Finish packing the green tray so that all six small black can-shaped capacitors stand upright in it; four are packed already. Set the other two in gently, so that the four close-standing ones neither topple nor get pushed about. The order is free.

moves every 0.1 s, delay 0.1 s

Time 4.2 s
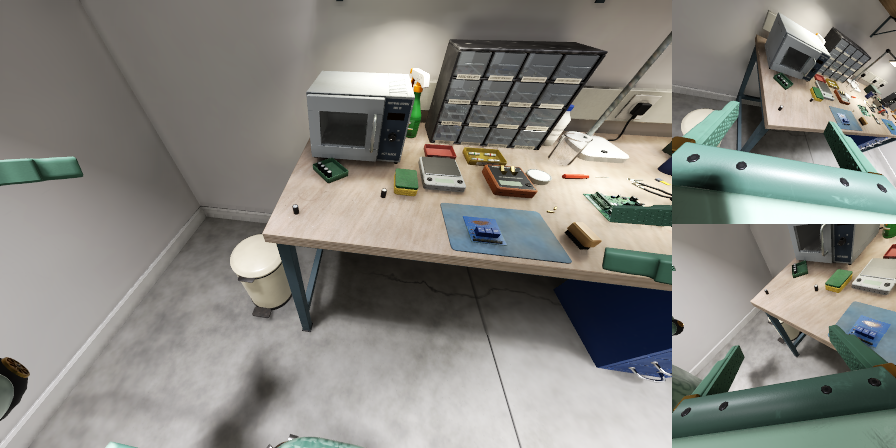C547 R575544290436548560574514566110e627579221 L419535309551537578586470458110e385587257

hold
L503501502
L507503505500501501460
L514508512500502503460
R500499499 L522513520500502505464
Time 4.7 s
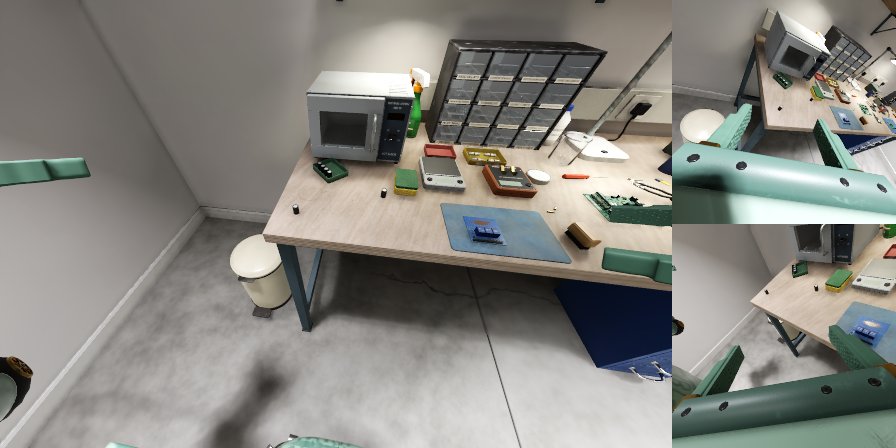C547 R575544290436548560574514566110e627579221 L421536310551537578586471458080e386587258

L528516526499503507500
L533517529499503507500e506499513
L535519529500503507500e509501515
L536520528501503507500e509500515
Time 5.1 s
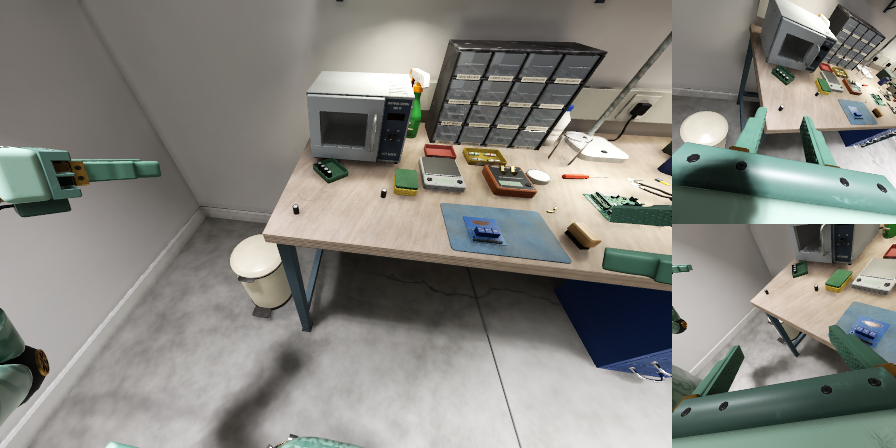C547 R575544290436548561574514566110e627579221 L435544323550544575587480454044e388587261

L536519529500503507500e502493515
L535519529500503508500e494483515
L534519529500503508500e496482518
L534519529499504507500e502483523
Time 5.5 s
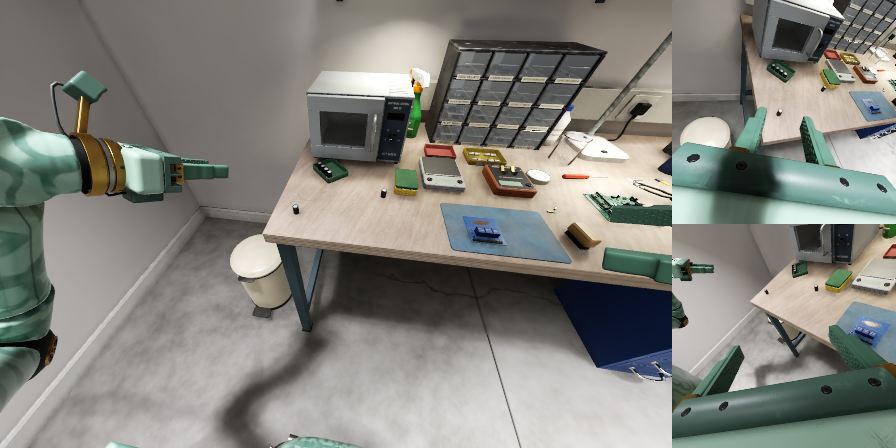C547 R575544290436548561574514566110e627579221 L451553336547550572586491450044e389584268

L532517527499503506500e505485523
L526515522500502505500e507488520
L519511516500502504500e507493515
L512506510500502502500e505495510
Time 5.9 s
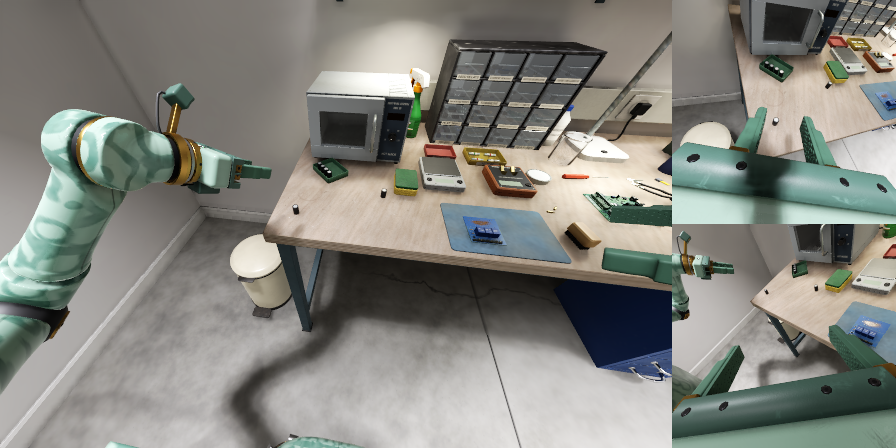C547 R575544290436548561574514566110e626579221 L463561347545556570585498447044e390577278

L506502505501501501500e502497505
hold
L500500500500500500500
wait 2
R500503500e502499495 L500502500e497499500
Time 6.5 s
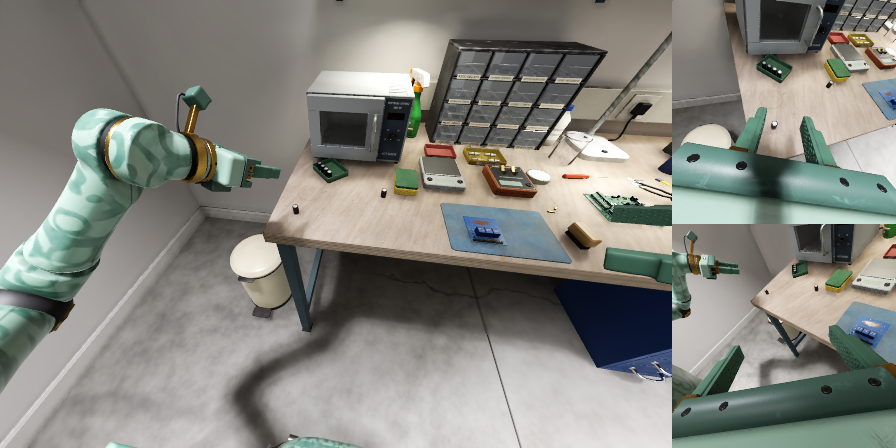C547 R575544290436548560574514566110e627579221 L466562349545556569584500446044e392575281

R500510501e506501489 L500510501e492500501
R500518501e507506489 L500519501499500500500e489505503
R500524502499500500500e506513490 L500525501e490511503
R500525501e503517492 L500526500e491514502
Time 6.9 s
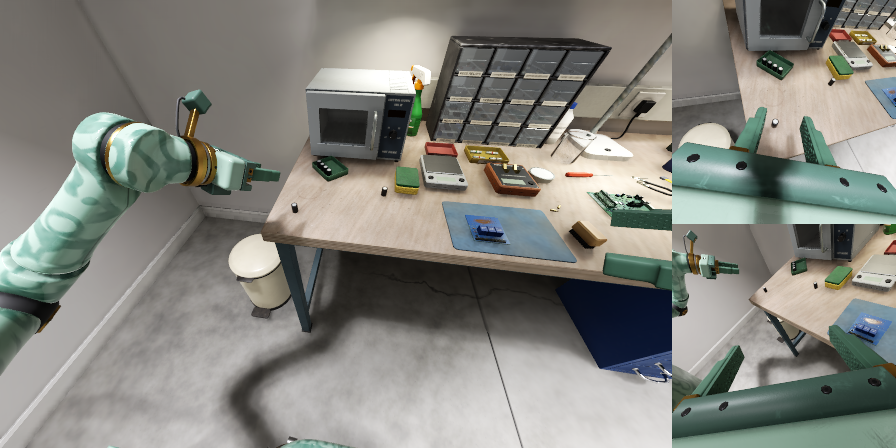C547 R575545289436548560574514566110e628577216 L466563349545557569584500446044e389574280

R500521499e501519496 L500522499e493514503
R500518499e501519499 L500518499e494514505
R500518499e501519499 L500517499e494514505
R499517498e501518499 L500516498e494512505
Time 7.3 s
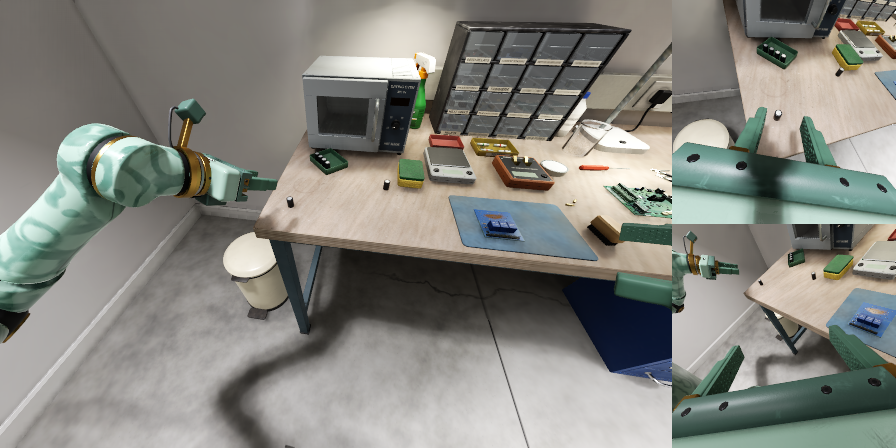C547 R575546284436548560574515566110e629576208 L465565344545557569584500446044e385571276

R499510498501500500500e503514502 L500509498e495510507
R499503498e503506501 L500502498e497504506
R500499498 L500498499501500500500e498499502
hold
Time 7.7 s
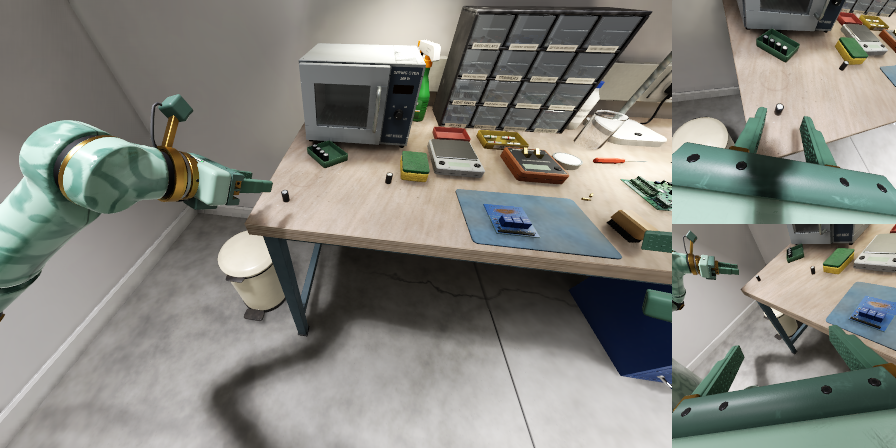C547 R574543279437548561574514566110e629572203 L464561338545557569584500446044e382565274

hold
hold
L501504503
L503508506
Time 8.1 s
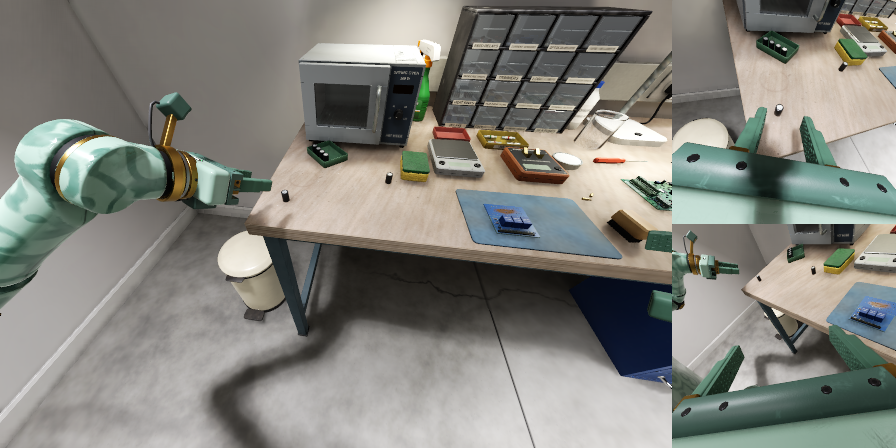C547 R574543278436548560574514566110e629572204 L464561338545556570584500446044e382565274

L507515512
L510521518499500500500
L511524521
L511523520
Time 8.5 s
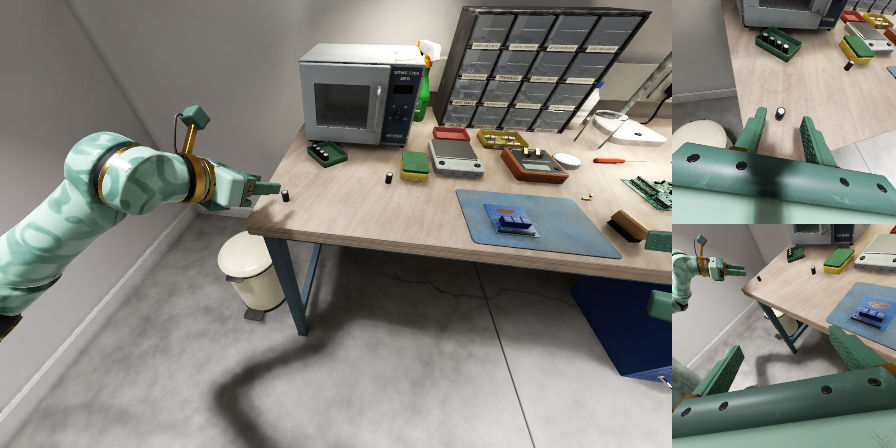C547 R574543278436548560574514566110e629572204 L467567344545557569584500446044e385569276

L509520516
L507515511
L504510506
L502506503500500499500
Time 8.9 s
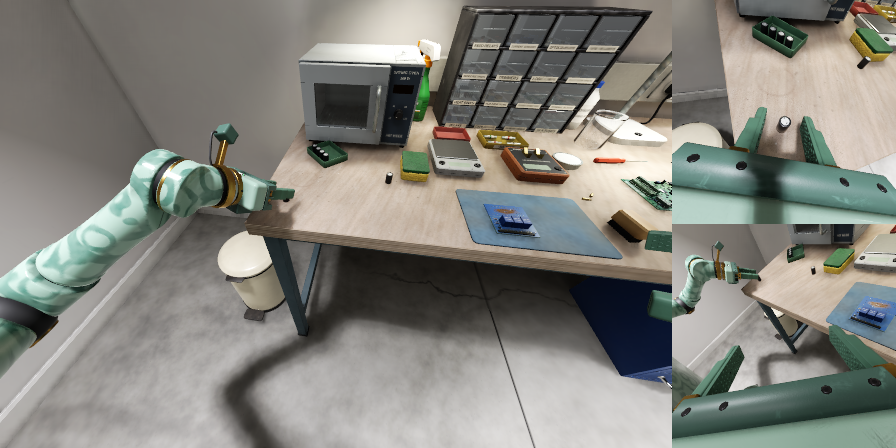C547 R574543278436548560574514566110e629572204 L471576351545557569584500445044e391575277

L501503501
hold
hold
L500499500500500500467
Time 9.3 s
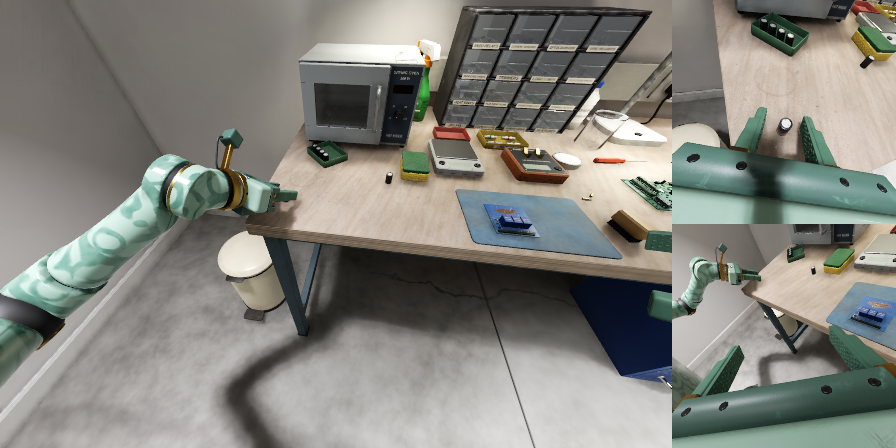C547 R574543278436548560574514566110e629572204 L472578352545557569584499445044e392576277

hold
hold
hold
hold
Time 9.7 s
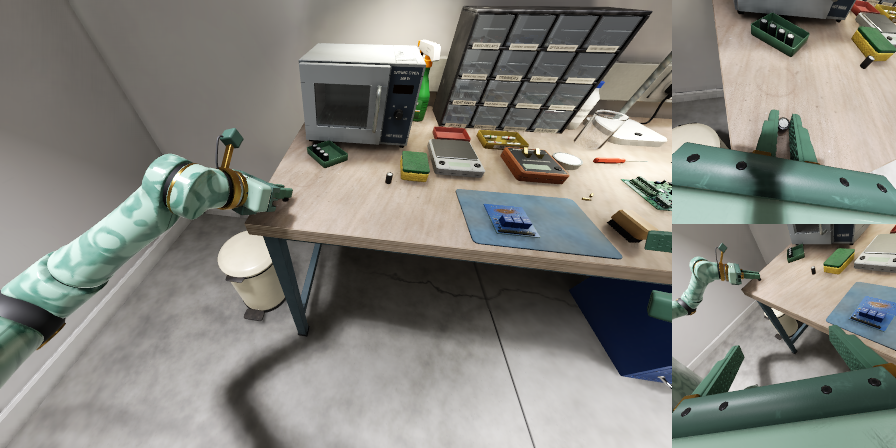C547 R574543278436548560574514566110e629572204 L472578352545557569584499445015e392576277

L500499499500500500495
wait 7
L500493499501500500507
L500485499
L501477501
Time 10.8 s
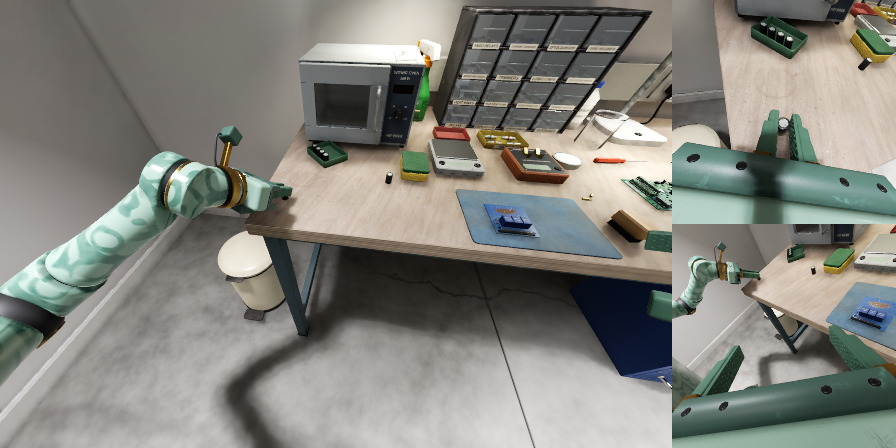C547 R574543278436548560574514566110e629572204 L472576352545556569584500445015e392576278

L503472505500502500500
L508475511500504500500
L512481518500505500500
L517488526500506500500
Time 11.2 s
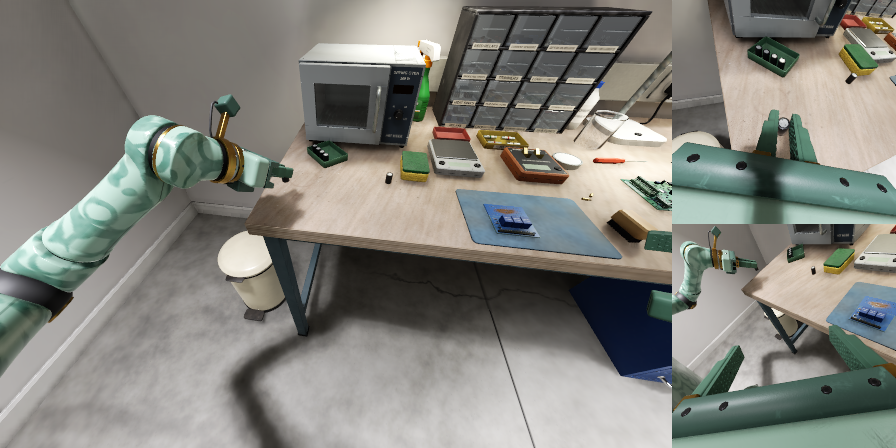C547 R574543278436548561574514566110e629572204 L475565356548557567582500442015e394571284

L520494532501506499500
L524498538501507499500
L527499543501508500500
L529499544501509500500
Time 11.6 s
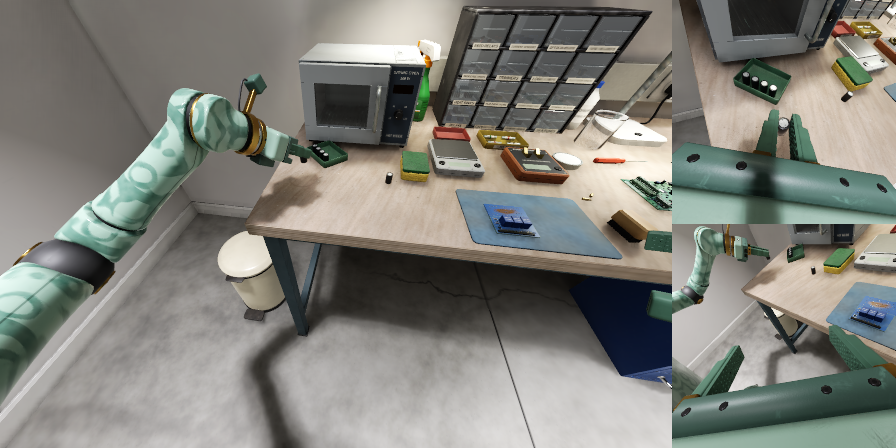C547 R574543278436548560574514566110e629572204 L484563371555557561575499434015e405568293

L528499543501509499500
L523503537501506499500
L519505531501503499500
L511507519501501500500
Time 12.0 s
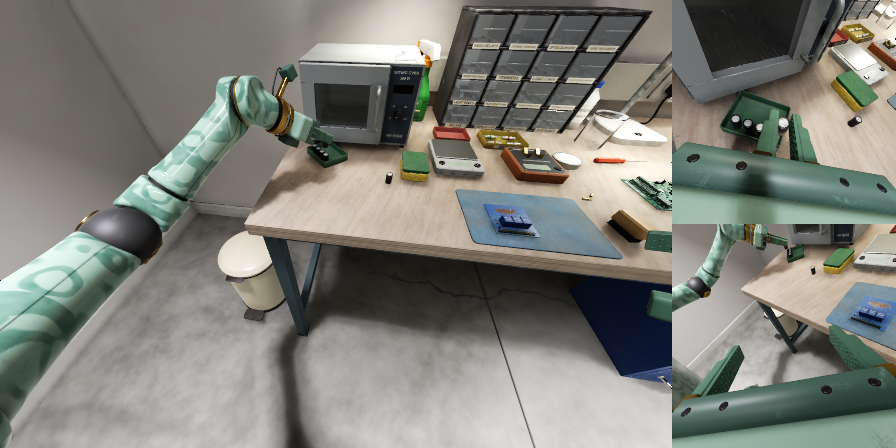C547 R574543278437548561574514566110e629572204 L496564389562557554566499425015e422562303

L505509509
L501506502
hold
hold
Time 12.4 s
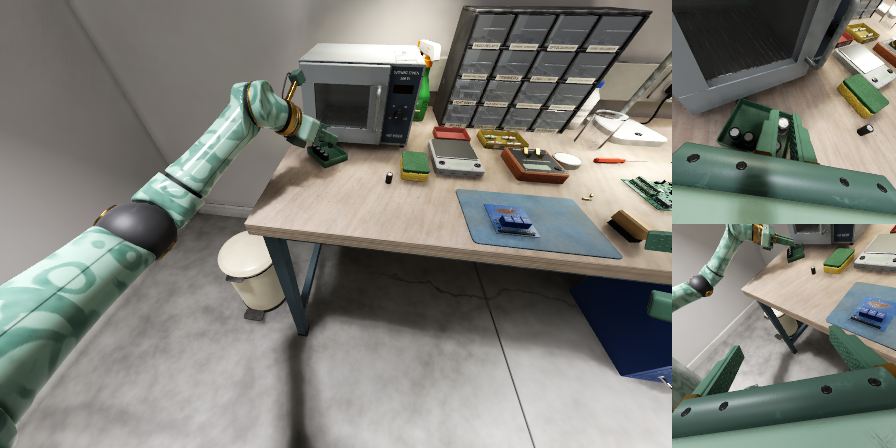C547 R574543278436548560574514566110e629572204 L498567392562556554566500425015e428561304

L502504503
L504509507
L507514511
L508516513
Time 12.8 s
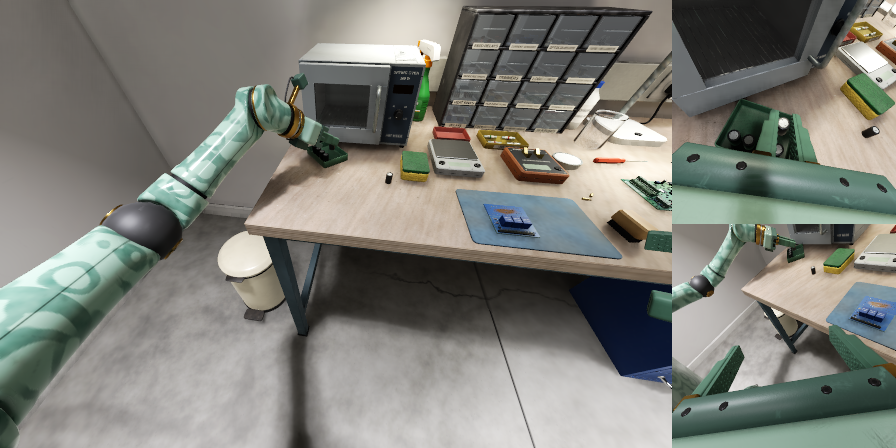C547 R574543278436548560574514566110e629572204 L499570395562556554566500424015e430561304

L506515508
L502512503
L500508501
L499504500500500500510
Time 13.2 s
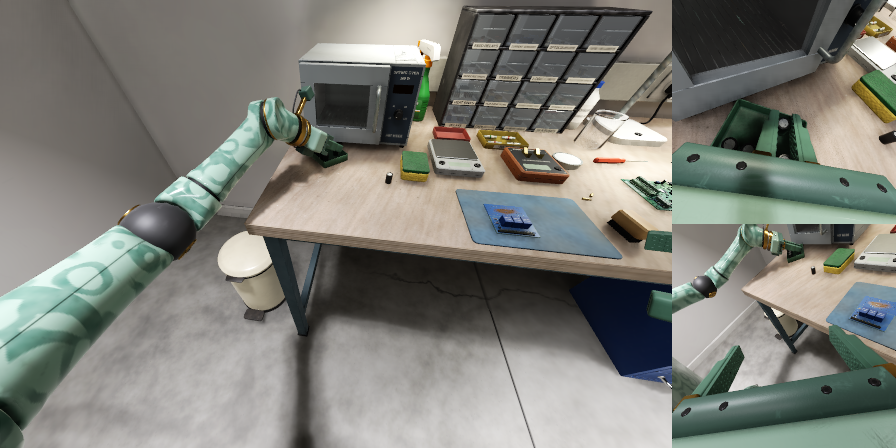C547 R574543278436548560574514566110e629572204 L501576398562557554566500424015e435562305

L500502499500500500506
hold
hold
hold
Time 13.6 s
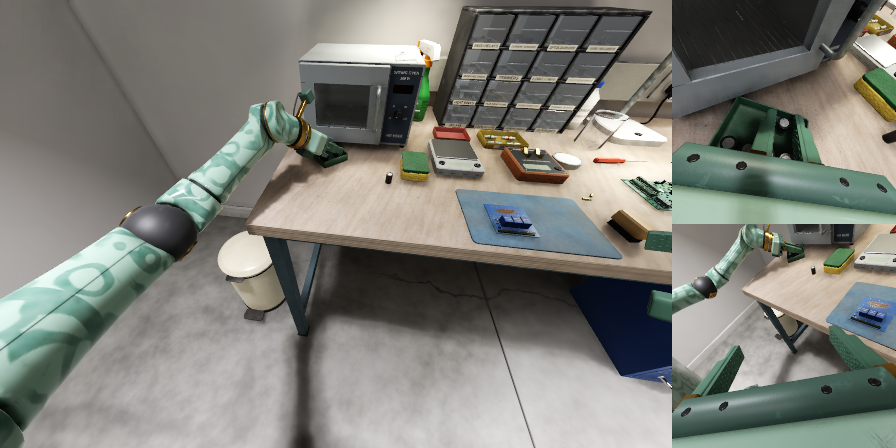C547 R574543278436548560574514566110e629572204 L501577398562557554565500424021e435562305

hold
L499492500
L500484499
L502477496e500494502
L505475492
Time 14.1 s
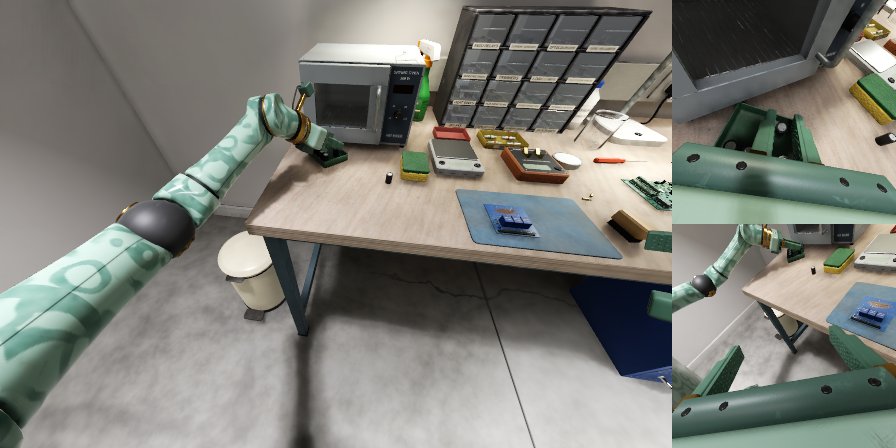C547 R574543278436548560574514566110e629572204 L501573398562557554566500425021e435561305

L511480485500499499500
L517488476500497499523
L523495466500496500500
L529499459500496500500
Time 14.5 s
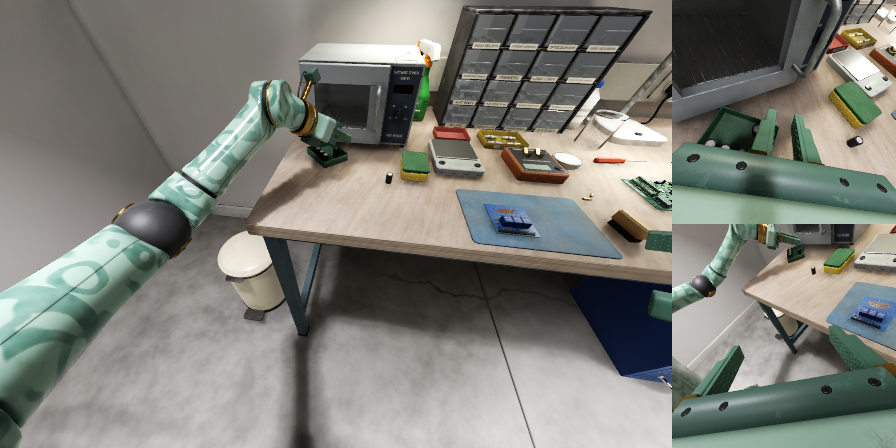C547 R574543278436548560574514566110e629572204 L507566390561556557568500427036e433561305

L531500457500496500500e497507497
L531503458500496500500e496497500
L527505462500496499500e497492502
L522505468499497499500e499491503
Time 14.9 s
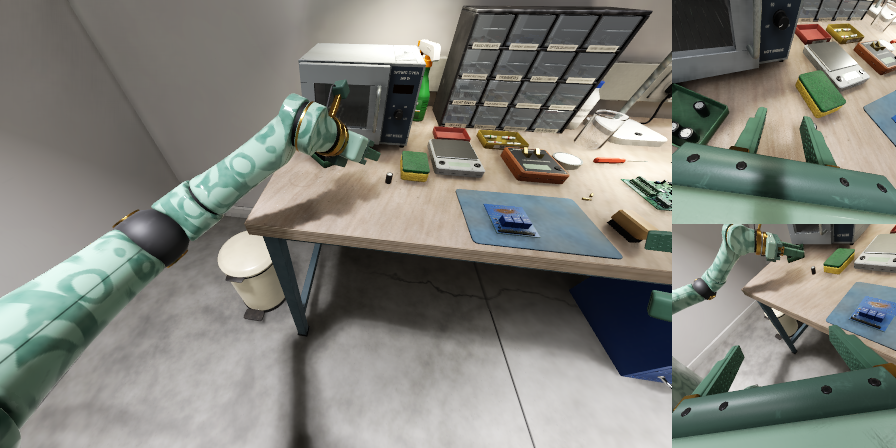C547 R574543279436548560574514566110e629572204 L521567372557555562573501432044e431564304

L515505478499498500500e501492503
L508503488e501495502
L504501494e500498501
hold
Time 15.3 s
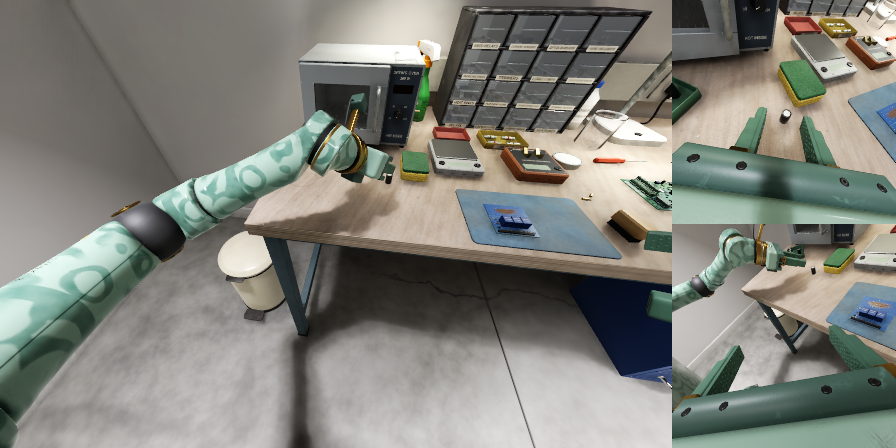C547 R574543278436548560574514566110e629572204 L527568363555555563575500434044e431561305

hold
hold
L503502501
L507507504e505497501
L511512508e508496502
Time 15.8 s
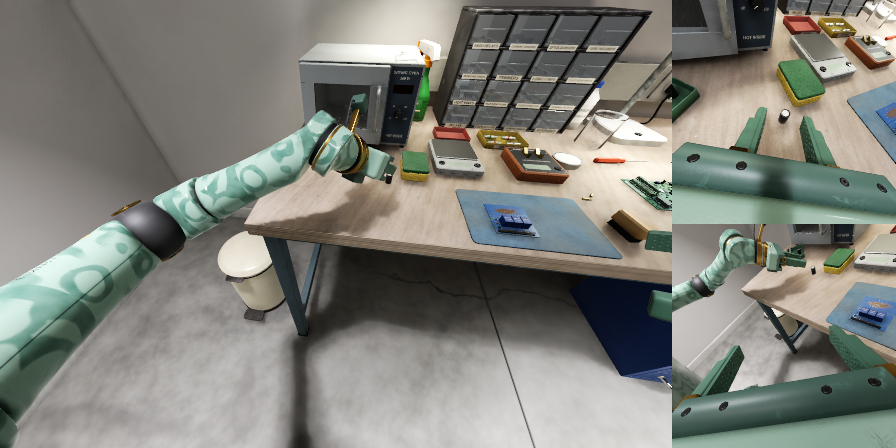C547 R574543278436548560574514566110e629572204 L527569363555555563575500434044e432561305

L514515510e514501501
L513516509
L509513507
L505508505
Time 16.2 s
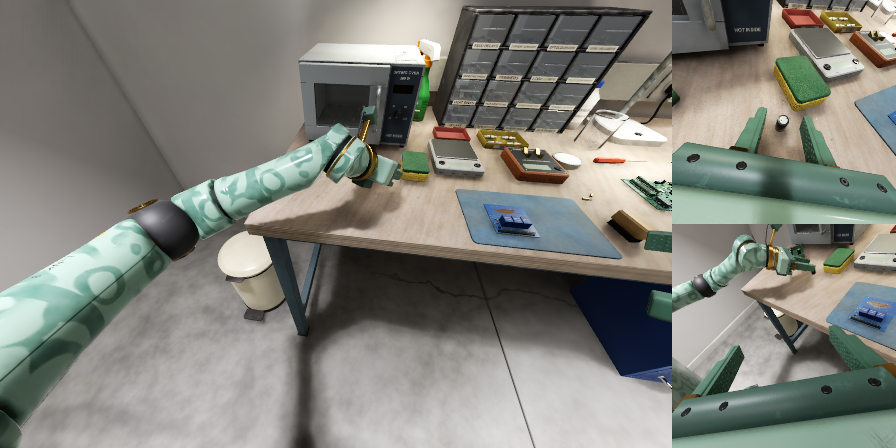C547 R574543278436548560574514566110e629572204 L533576368555555563575500434044e437561305

L503505503
hold
hold
L499499499500499500468
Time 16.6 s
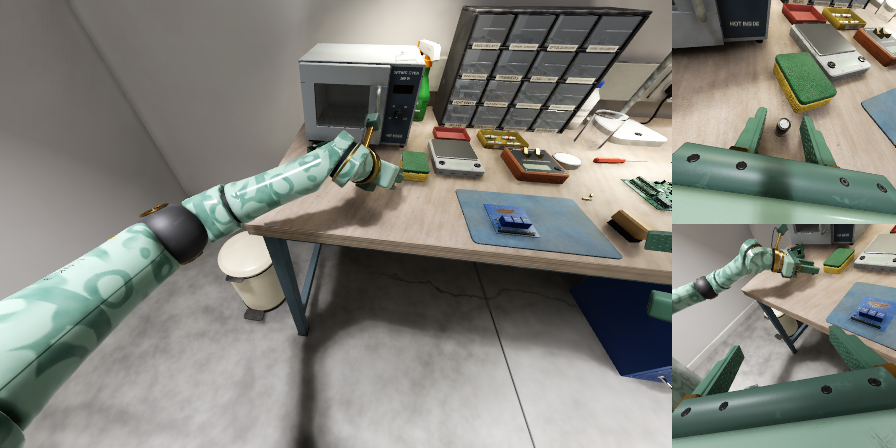C547 R574543278436548560574514566110e629572204 L535578370555555563575500434044e440563305

hold
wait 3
L500499500500500500495
hold
hold
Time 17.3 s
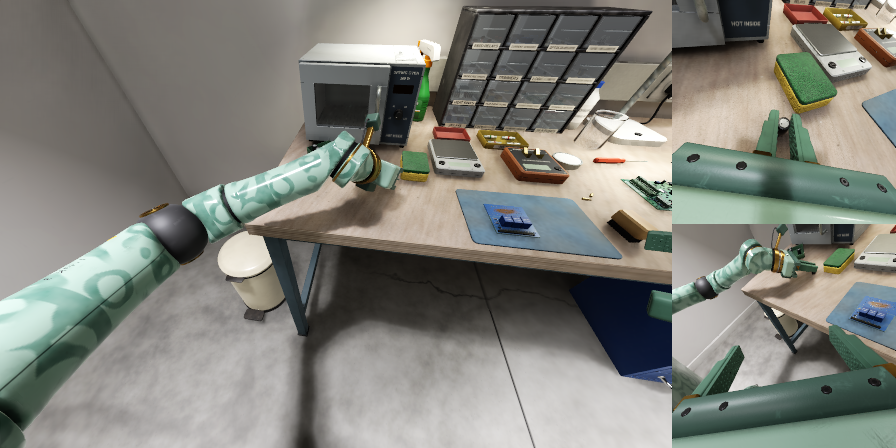C547 R574543278436548560574514566110e629572204 L534578370555555563576500435015e440563305

hold
L500494499500501499507
L500487499
L498480501
L495475503
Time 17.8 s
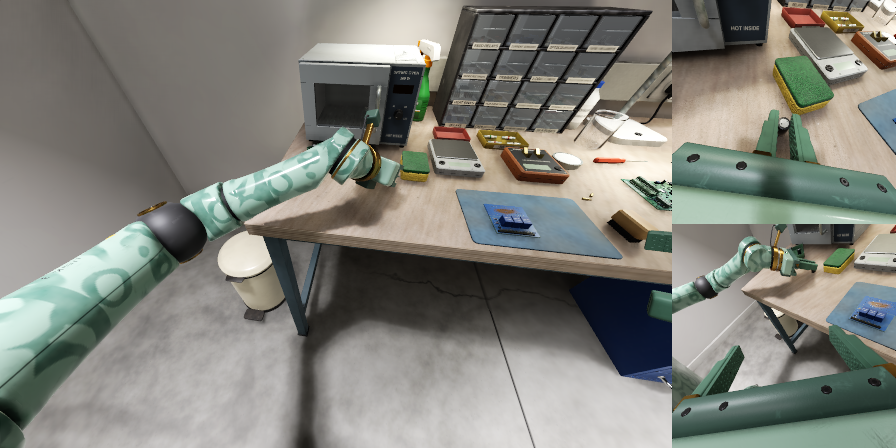C547 R574543278436548560574514566110e629572204 L535576369556554563575499434015e439561305

L491476507500501501500
L487482511500502500500
L481489516501502500500
L475494520501502500500
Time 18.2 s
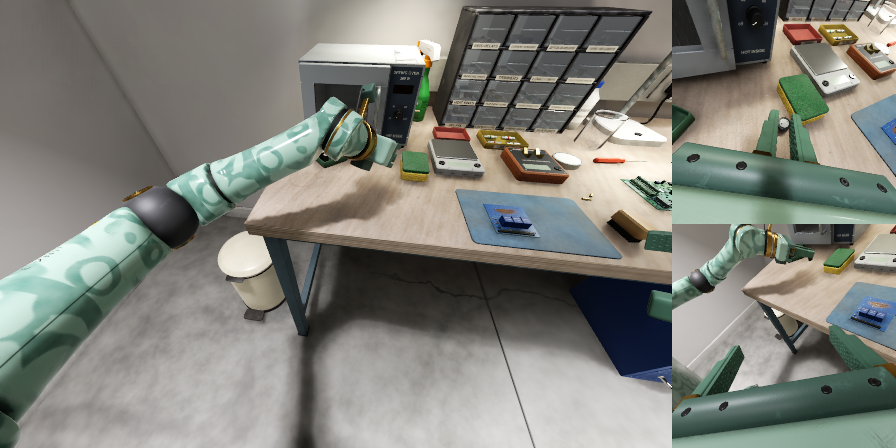C547 R574543278436548560574514566110e629572204 L531566373556555562574499433015e437556307

L470496525500503499500
L466498529500504499500
L464499530501504500500
L462499531501503500500
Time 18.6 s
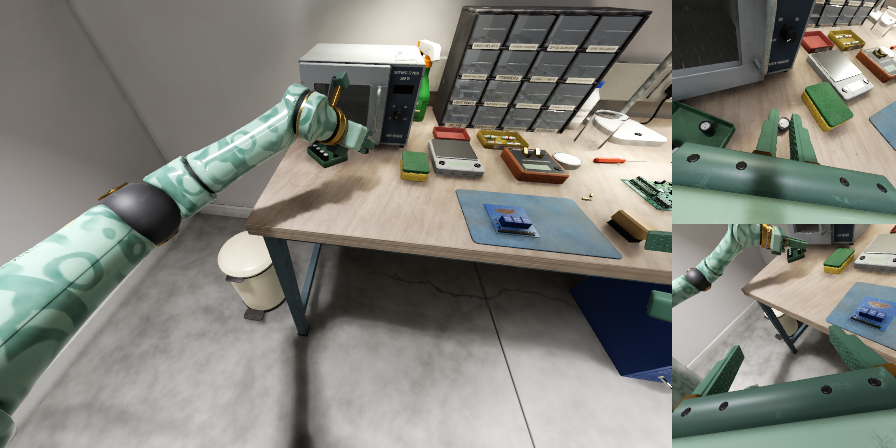C547 R574543278436548560574514566110e629572204 L518565383560555559571499429015e431554307

L463499531501503500500
L465501530501503500500
L470504525501502500500
L478507518501501500500
